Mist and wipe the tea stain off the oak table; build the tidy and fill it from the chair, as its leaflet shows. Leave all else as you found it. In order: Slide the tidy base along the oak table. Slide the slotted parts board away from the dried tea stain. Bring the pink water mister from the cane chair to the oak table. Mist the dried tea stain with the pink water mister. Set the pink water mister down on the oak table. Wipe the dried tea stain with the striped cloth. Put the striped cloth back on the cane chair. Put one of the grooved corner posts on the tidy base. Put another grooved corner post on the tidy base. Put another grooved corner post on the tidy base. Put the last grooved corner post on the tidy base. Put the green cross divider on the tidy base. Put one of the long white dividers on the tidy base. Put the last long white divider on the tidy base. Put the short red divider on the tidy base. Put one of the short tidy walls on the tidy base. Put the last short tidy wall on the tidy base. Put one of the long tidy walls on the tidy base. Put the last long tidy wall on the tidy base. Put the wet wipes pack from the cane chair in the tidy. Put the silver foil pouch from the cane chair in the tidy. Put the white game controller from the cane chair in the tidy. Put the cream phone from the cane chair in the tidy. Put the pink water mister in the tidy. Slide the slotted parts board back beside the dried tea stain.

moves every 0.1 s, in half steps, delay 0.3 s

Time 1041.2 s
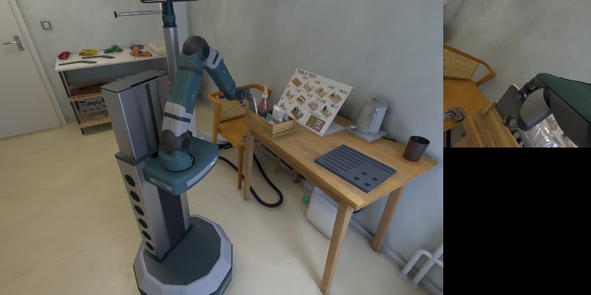C535 R536644579526587542547450573028t516517624i515577626m506543574e478552481

R518496510500502500500
R518496510
R518498510500502500500
R518496510
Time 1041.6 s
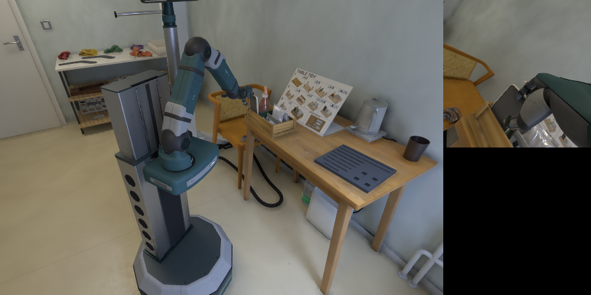C535 R540643581528587542547450573028t516517624i515577626m506543574e479553481

R518498508
R516498506
R514500506500500500500
R512498506
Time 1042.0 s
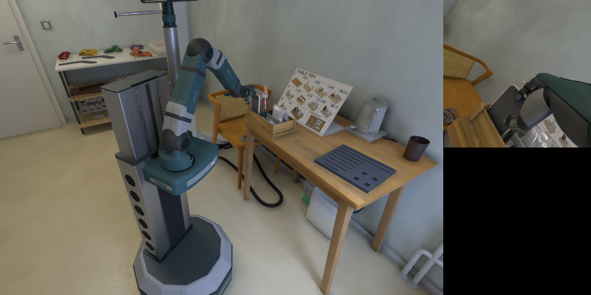C535 R543643583528587541548450572028t516517624i515577626m506543574e481554483

R508498504500500500500
R502500500
hold
hold
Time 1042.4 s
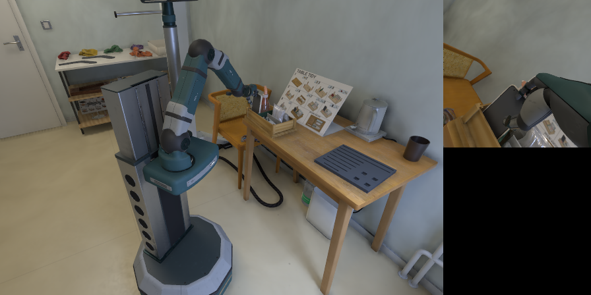C535 R546643585529587541548450572028t516517624i515577626m506543574e482555484

R496500498
R488498494
R470490484500496500500
R452482473
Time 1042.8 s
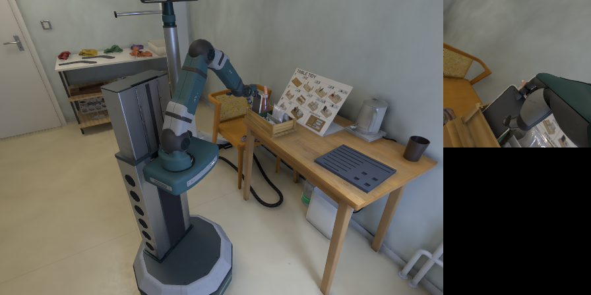C535 R546643584529587541548450572028t516517624i515577626m506543574e482555484

R439474455500496500500
R437472441500496500500
R439472427
R443472417
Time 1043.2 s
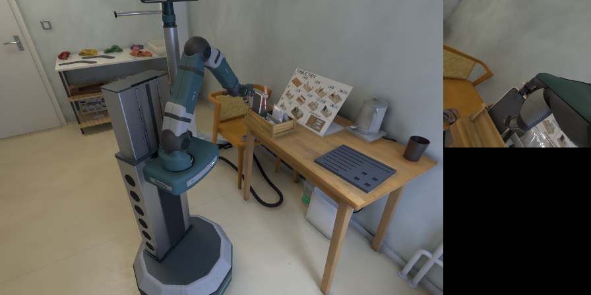C535 R537640579528587542546450573028t516517624i515577626m506543574e477550478

R445470411
R447472415
R465484446
R488496480
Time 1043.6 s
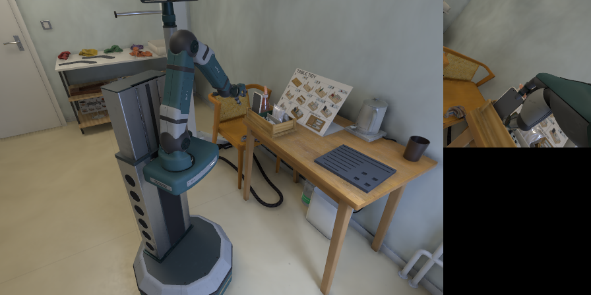C535 R525634562528586542546449573028t516517624i515577626m506543574e466543462

hold
hold
hold
R500498500
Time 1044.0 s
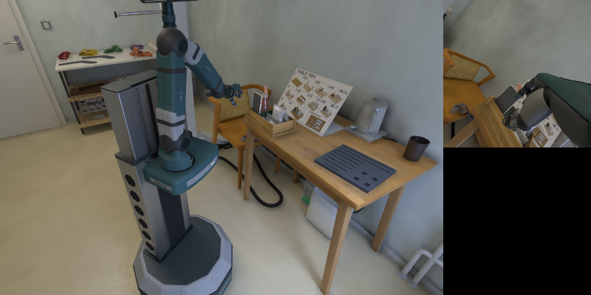C535 R521632555528586542546450573028t516517624i515577626m506543574e461541455

hold
hold
hold
hold
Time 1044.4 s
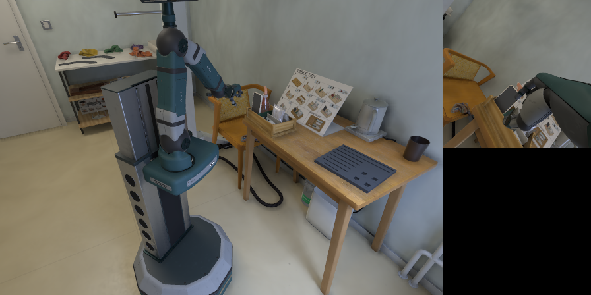C535 R521631555527587542546450574028t516517624i515577626m506543574e461541455

hold
hold
hold
hold
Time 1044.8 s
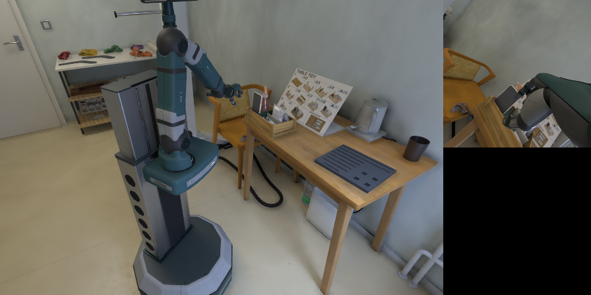C535 R521631555527587542546450574028t516517624i515577626m506543574e461541455

hold
hold
hold
hold
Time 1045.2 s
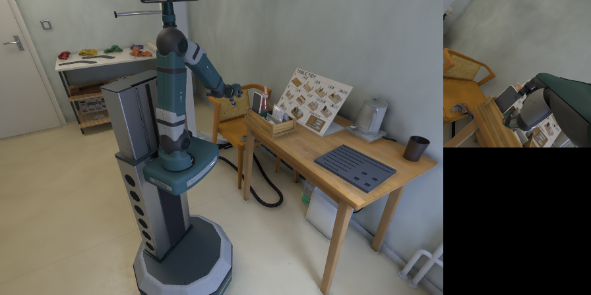C535 R521631555527587542546450574028t516517624i515577626m506543574e461541455

done
